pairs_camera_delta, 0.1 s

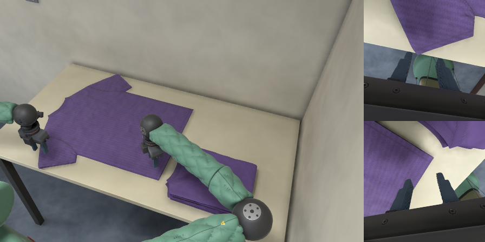R -121 165 1349, -3 71 71, 41 65 -64, 46. L -617 124 1393, -3 71 70, 94 26 -22, 46. Base. Camera 1192, 3 -71 -71

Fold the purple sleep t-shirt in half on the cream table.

R: position x=-3 y=+13 z=+13 rotation rx=+0.2 ry=-6.4 rz=-6.4 | L: position x=+0 y=+10 z=+11 rotation rx=+0.1 ry=+0.0 rz=+0.0 | base forward=+0 left=+0 turn_left=+0.0
